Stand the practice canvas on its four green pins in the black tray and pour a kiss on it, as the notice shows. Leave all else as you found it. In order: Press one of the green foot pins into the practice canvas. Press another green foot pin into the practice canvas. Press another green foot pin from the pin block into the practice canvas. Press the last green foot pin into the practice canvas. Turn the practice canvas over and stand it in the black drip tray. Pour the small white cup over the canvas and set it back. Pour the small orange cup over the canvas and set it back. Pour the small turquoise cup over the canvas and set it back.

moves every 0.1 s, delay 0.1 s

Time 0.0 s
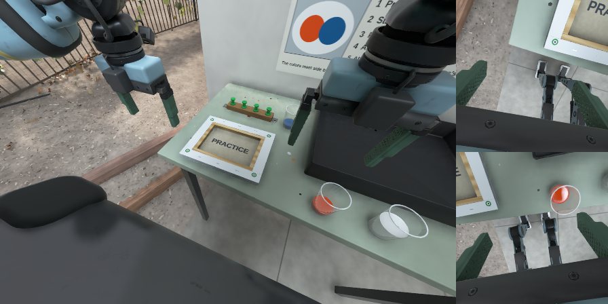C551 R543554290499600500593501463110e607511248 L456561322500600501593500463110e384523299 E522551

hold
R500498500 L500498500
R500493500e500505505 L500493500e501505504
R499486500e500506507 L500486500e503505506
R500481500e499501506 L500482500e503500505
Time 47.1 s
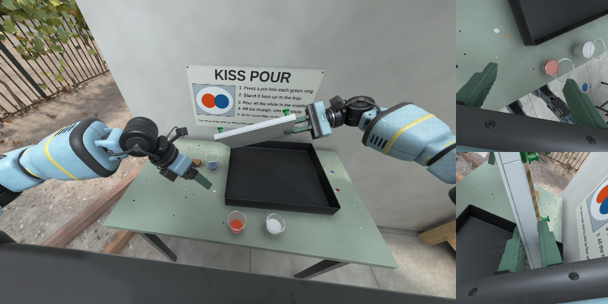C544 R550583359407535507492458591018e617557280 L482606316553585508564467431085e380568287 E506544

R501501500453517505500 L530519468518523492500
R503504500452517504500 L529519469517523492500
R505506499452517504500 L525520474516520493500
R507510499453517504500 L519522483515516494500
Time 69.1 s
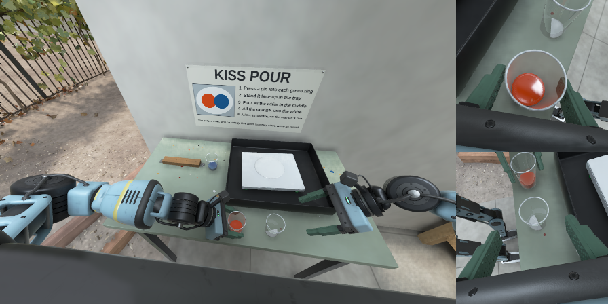C544 R555612295428569508510500599082e644549238 L510639301571569510514500401067e396583293 E506544

hold
L500500500500500500497
hold
L500500500500500500497
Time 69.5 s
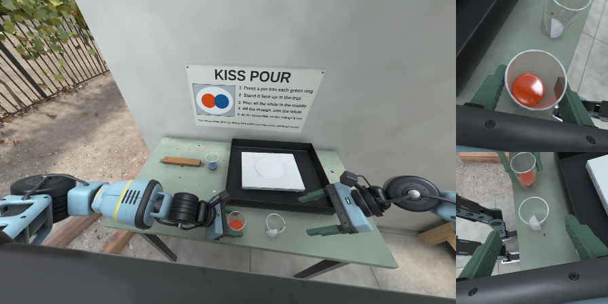C544 R555612295428569508510500599082e644549238 L510639301571569510514500401061e396584293 E506544

hold
L500500500500500500497
hold
L500500500500500500497
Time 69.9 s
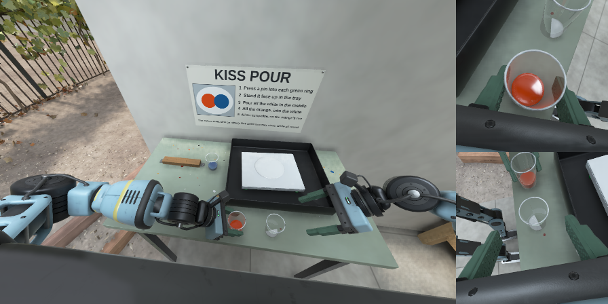C544 R555612295428569508510500599082e644549238 L510639301571569510514500401055e396584293 E506544

hold
hold
hold
L500500500500500500497
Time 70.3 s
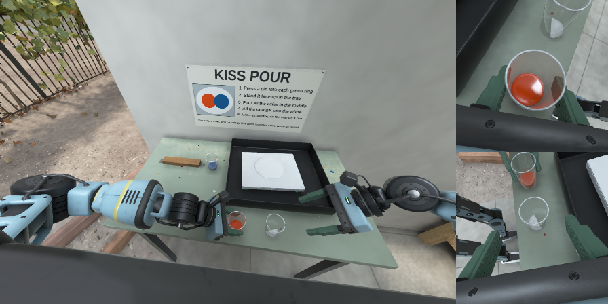C544 R555612295428569508510500599082e644549238 L510638301571569510514500401054e396584293 E506544

hold
hold
L500486500
L500471501
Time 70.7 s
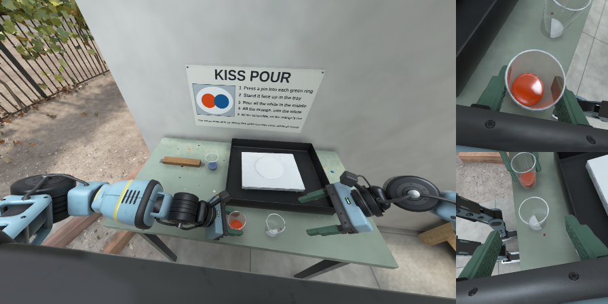C544 R555612295428569508510500599082e644549238 L510636300571569510514500401053e396582293 E506544

L502459503500499500500
L505455507500498500500
L514463521499495500500
L524476534498491499500
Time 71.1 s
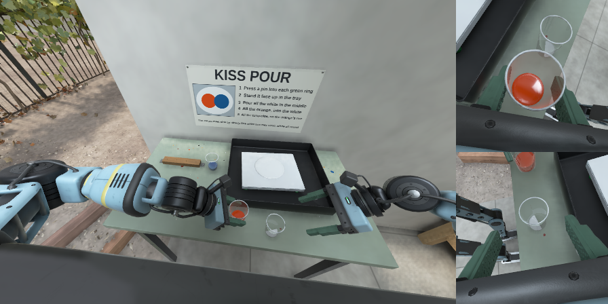C544 R555612295429569508510500599082e644549238 L515617307571569513520499402053e398574298 E506544

L529488542498489499500
L531496545499488499500
L531500546499488499500
L530501545498488498500
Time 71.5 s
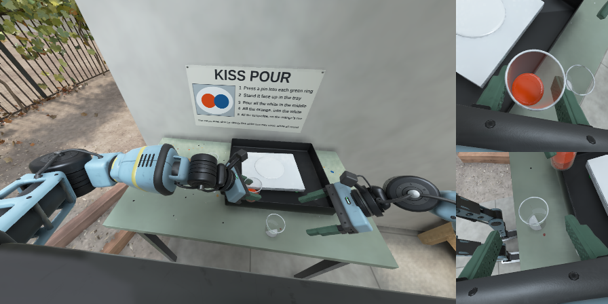C544 R555612295429570508510500599082e644549238 L526616325569569523535496406053e412574304 E506544

L530500546498487498500
L531501545498487498500
L531503545496486496500
L530507543493486493500
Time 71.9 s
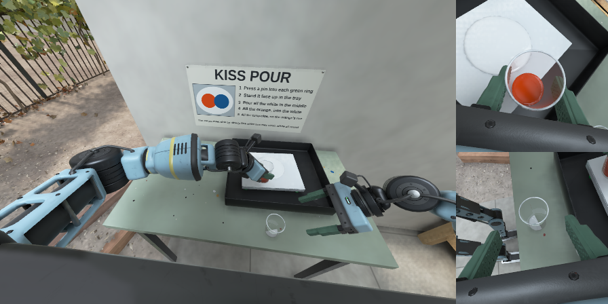C544 R555612295429570508510500599082e644549238 L540616345566568533552490415053e429576308 E506544

L527510539491486491500
L523511534490486490500
L517510525492489491500
L512507516495493494500
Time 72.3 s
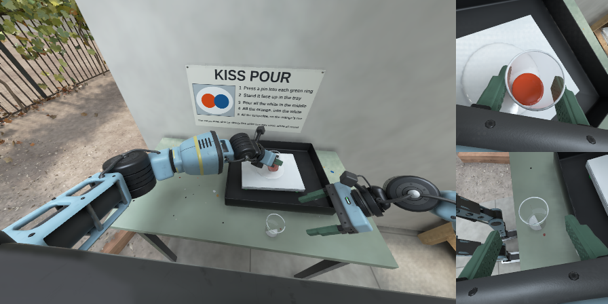C544 R555612295429570508510500599082e644549238 L550620360569563536565469431053e443580306 E506544

L506504508497496497500
hold
hold
L499500500
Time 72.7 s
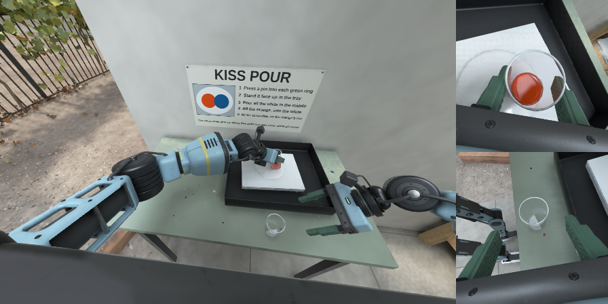C544 R555612295428569508510500599082e644549238 L551621361569563537566467433053e445581306 E506544

hold
hold
hold
hold
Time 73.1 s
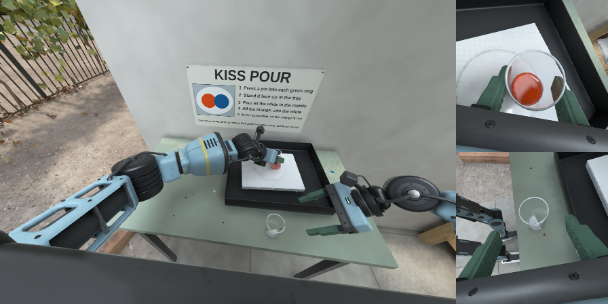C544 R555612295428569508510500599082e644549238 L551621361569563537566467433053e445581306 E506544

hold
hold
L501500500496496496500
L502499501492491491500
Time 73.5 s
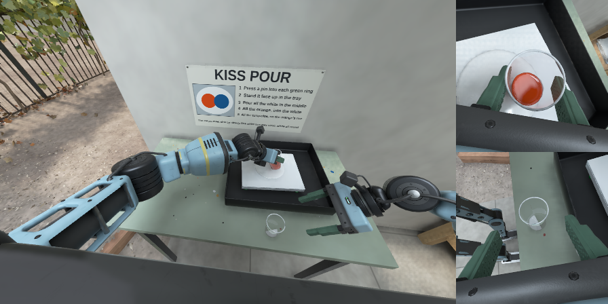C544 R555612295428569508510500599082e644549238 L551621361569562537567464435053e445581306 E506544

L503500501488488488500
L503500501484485486500
L503501501482484484500
L502502502482484483500
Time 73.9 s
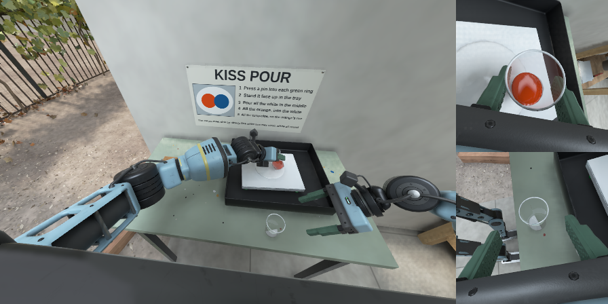C544 R555612295428569508510500599082e644549238 L553621362574555539568438461053e445588303 E506544

L501504502481485482500
L500504503481485482500
L500504503481486483500
L499503503482488484500
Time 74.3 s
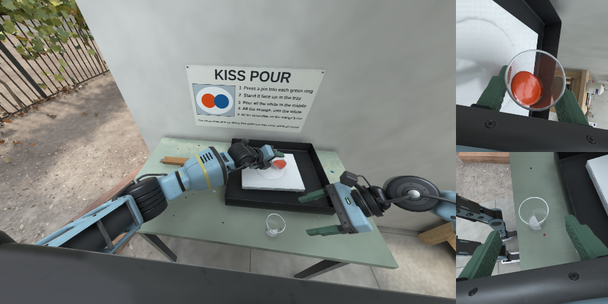C544 R555612295428569508510500599082e644549238 L553623363578546542552415497053e446597297 E506544

L499501503482489484500
L498499503482489484500
L497495503483490485500
L497493503483491485500
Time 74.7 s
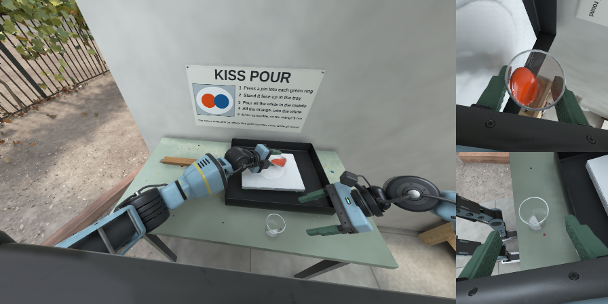C544 R555612295428569508510500599082e644549238 L552623364582539543528408529053e446602293 E506544

L497491503482491485500
L496492502482491484500
L496492502482492483500
L495493503481492483500
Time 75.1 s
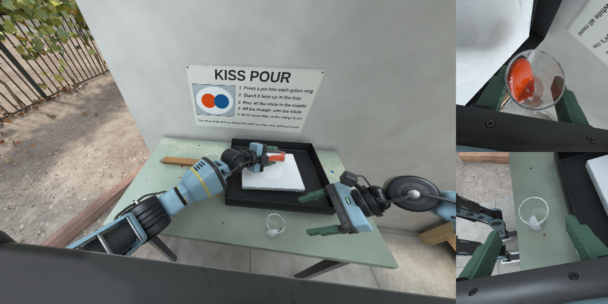C544 R555612295428569508510500599082e644549238 L550619365584530545500417555053e447607289 E506544

L495495503480493483500
L495498502479493483500
L494499502480494483500
L495501500480494483500
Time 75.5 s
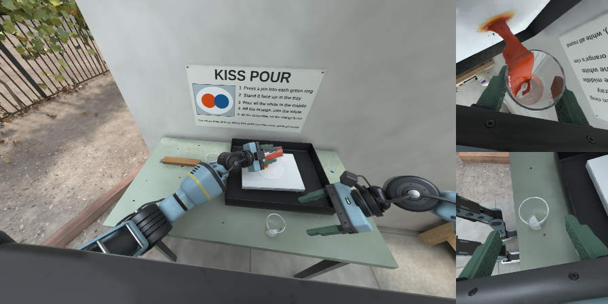C544 R555612295428569508510500599082e644549238 L548618366586521546474441577053e448611285 E506544

L496503500482495484500e506510488
L497502500485497487500e506508490
L498502500491498493500
hold
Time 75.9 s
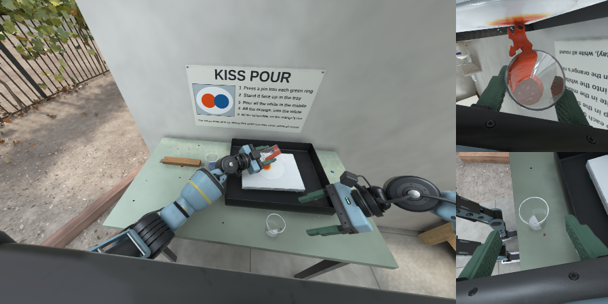C544 R555612295428569508510500599082e644549238 L546619366587515547460466585053e449614281 E506544

L500500500
hold
hold
hold
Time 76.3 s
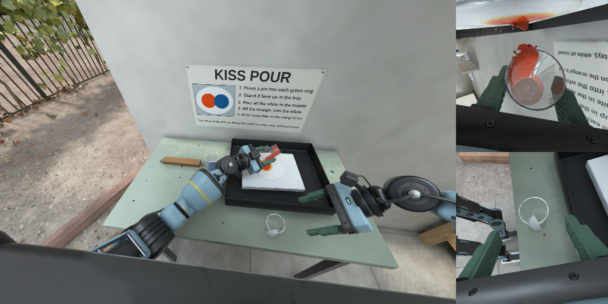C544 R555612295428569508510500599082e644549238 L546619366587515547460466585053e449614281 E506544

hold
hold
hold
hold
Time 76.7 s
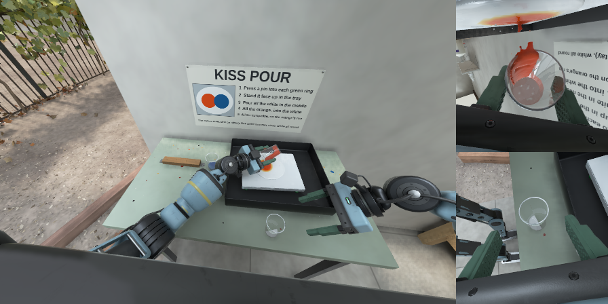C544 R555612295428569508510500599082e644549238 L546619366587515547460466585053e449614281 E506544

hold
hold
hold
hold
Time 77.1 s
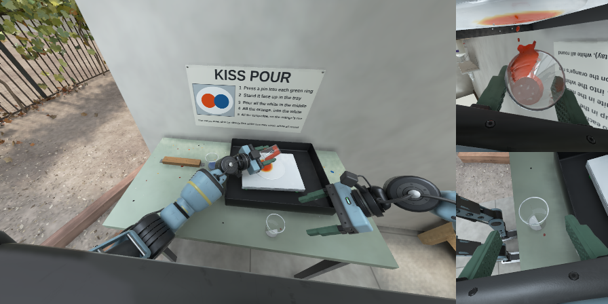C544 R555612295428569508510500599082e644549238 L546619366587515547460466585053e449614281 E506544

hold
hold
hold
hold
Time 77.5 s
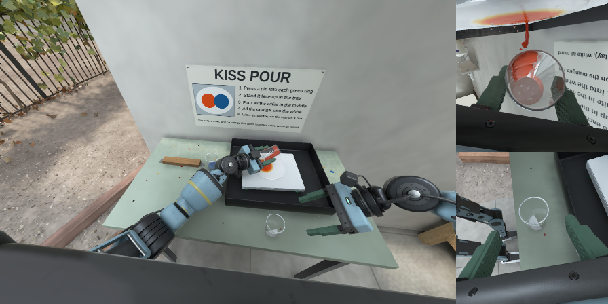C544 R555612295428569508510500599082e644549238 L546619366587515547460466585053e449614281 E506544

hold
hold
hold
hold
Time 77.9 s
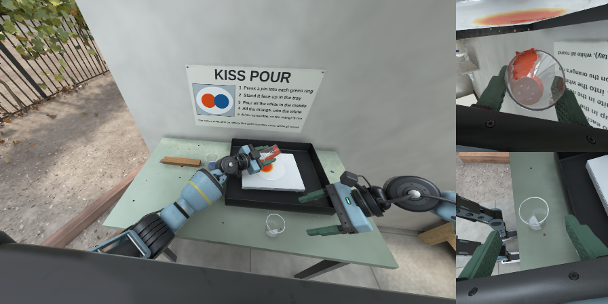C544 R555612295428569508510500599082e644549238 L546619366587515547460466585053e449614281 E506544

hold
hold
hold
hold
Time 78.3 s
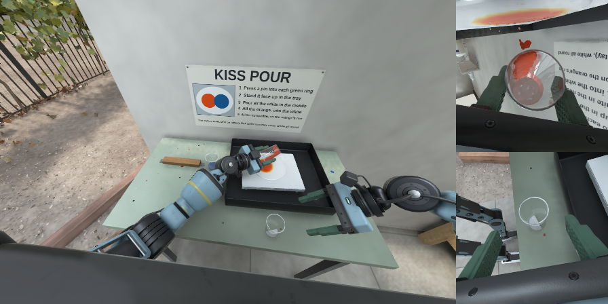C544 R555612295428569508510500599082e644549238 L546619366587515547460466585053e449614281 E506544

hold
hold
hold
hold
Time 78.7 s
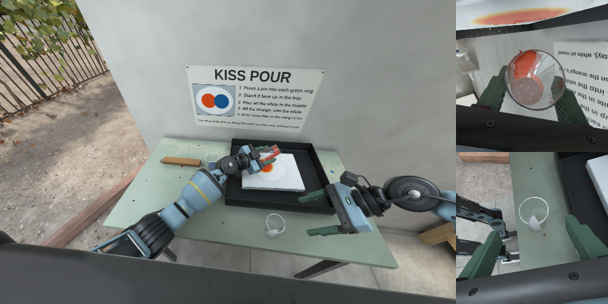C544 R555612295428569508510500599082e644549238 L546619366587515547460466585053e449614281 E506544

hold
hold
hold
hold
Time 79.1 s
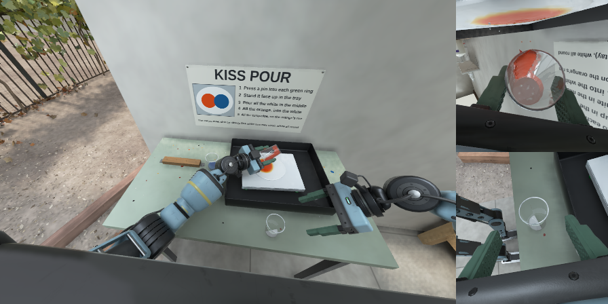C544 R555612295428569508510500599082e644549238 L546619366587515547460466585053e449614281 E506544

L502498500506502505500
L503497500514503512500
L505497500521505518500
L507499499526507522500
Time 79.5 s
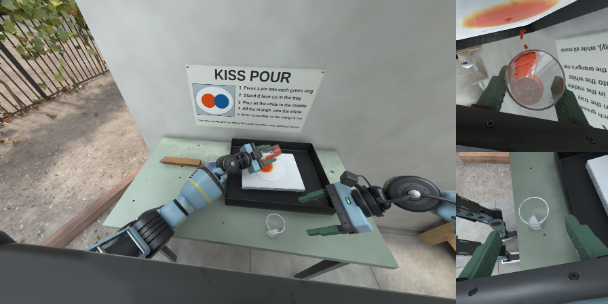C544 R555612295428569508510500599082e644549238 L547618366586521546472444578053e448611284 E506544

L508503497529510524500
L508507496531512526500
L507512496532513528500
L506514495533515528500
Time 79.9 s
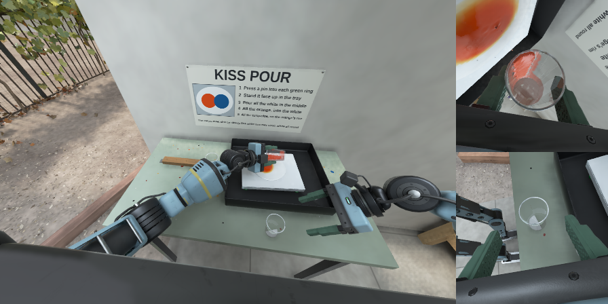C544 R555612295428569508510500599082e644549238 L551621365583534544513411544053e447605291 E506544

L505510494532517528500
L504504495531519527500
L502498495530520527500
L500495496529521526500
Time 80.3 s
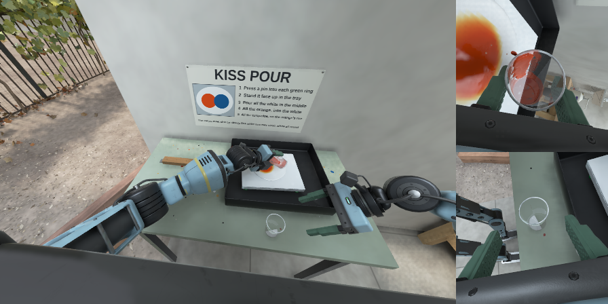C544 R555612295428569508510500599082e644549238 L553623363577548541556418490053e445595299 E506544

L499494496527521524500
L497497497524521522500
L497499498521520520500
L496499499518517517500
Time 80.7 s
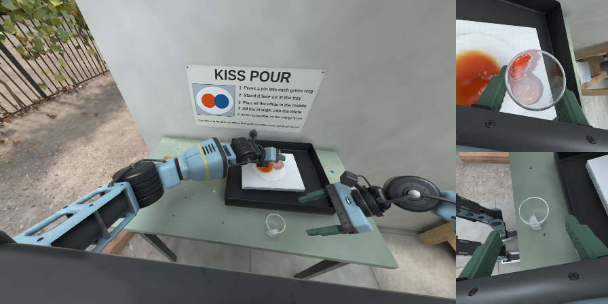C544 R555612295428569508510500599082e644549238 L552621361571559538568453444053e444583305 E506544

L494497494513513512500e496489505
L492495489509510509500e489494503
L487492482509511510500
L482490476512514512500
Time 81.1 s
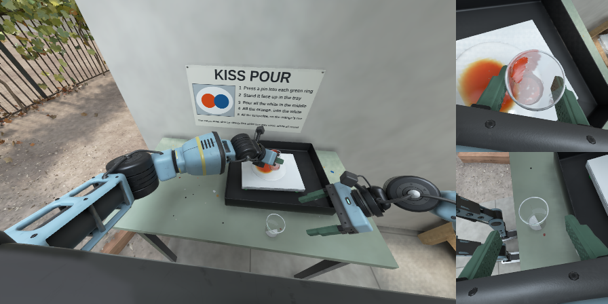C544 R555612295428569508510500599082e644549238 L547618355567565536561480423053e440578307 E506544

L476489467512516511500
L471493459509517509500
L466496451506516505500
L463498445503514502500
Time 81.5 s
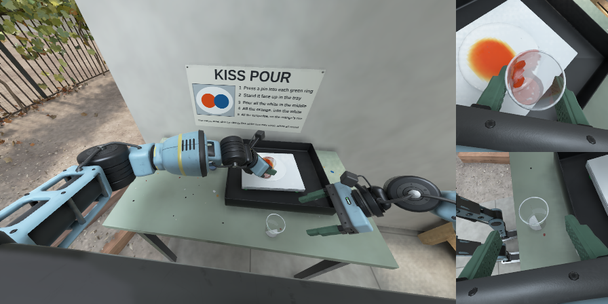C544 R555612295428569508510500599082e644549238 L536615339567568530544496410053e424573308 E506544

L461501442501514501500
L462501442500514501500
L462501443500513501500
L463505445501513501500
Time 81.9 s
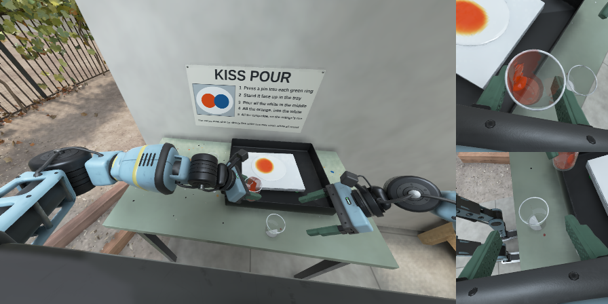C544 R555612295428569508510500599082e644549238 L519615314570569518525499403053e404572302 E506544

L472521457500510501500
L482537472499507500500
L492542486
L498539496500501500500
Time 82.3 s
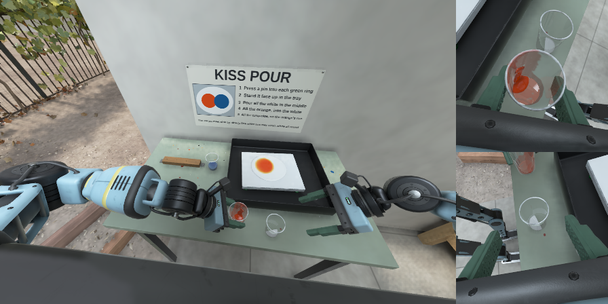C544 R555612295428569508510500599082e644549238 L510631300571569510514500401053e395579294 E506544

L500530500
L500520500500500500529
L500510500
hold
